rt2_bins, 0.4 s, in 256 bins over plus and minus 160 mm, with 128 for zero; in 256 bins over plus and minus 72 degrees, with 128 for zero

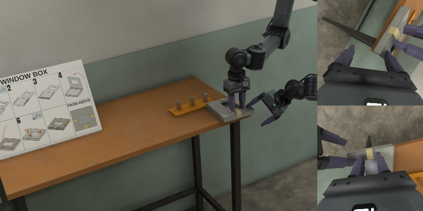R 430 -141 847, 0 0 -100, 99 -14 0, 35. L 352 -112 798, 35 -67 -66, 31 -58 75, 87. Base. Camera 1454 1162 1709, -41 -79 -45, -86 50 -9

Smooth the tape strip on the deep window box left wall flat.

0 128 128 121 128 128 128 159 128 128 128 128 128 128 22 128 128 128
